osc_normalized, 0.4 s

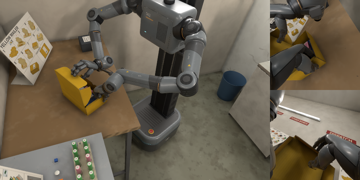R 600 -103 992, 93 8 -35, 34 2 94, 46, tips 17 15 124, 26 79 125, 6 77 124, -13 40 67. L 519 4 842, 8 6 -100, -16 99 5, 4, tips 16 -40 123, 25 -59 124, 6 -61 124, -14 -44 56. Base. Camera 928 679 1743, -49 -49 -72, -75 66 5

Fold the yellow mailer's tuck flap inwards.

[0.037, -0.001, 0.130, 0.001, -0.001, -0.012, 0.06, 0.000, 0.000, 0.000, 0.000, 0.000, 0.000, 0.000, 0.000, 0.000, 0.000, 0.000, 0.000, 0.019, 0.002, -0.014, -0.035, -0.115, -0.099, 1.00, 0.000, 0.000, 0.000, 0.000, 0.000, 0.000, 0.000, 0.000, 0.000, 0.000, 0.000, 0.000, 0.000, 0.000, 0.000]
